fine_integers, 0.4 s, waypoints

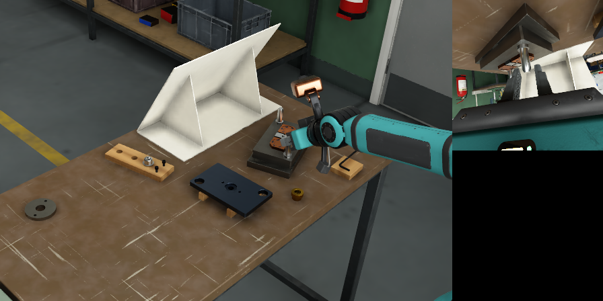R 533 -209 917, 71 -32 -63, 40 91 0, 26. Camera -39 1036 1831, 43 -70 -58, -83 -56 6
53333,-20871,91701,4652,22170,-2267,2586

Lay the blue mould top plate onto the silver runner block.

52027,-16437,94127,4236,24121,-1539,6135
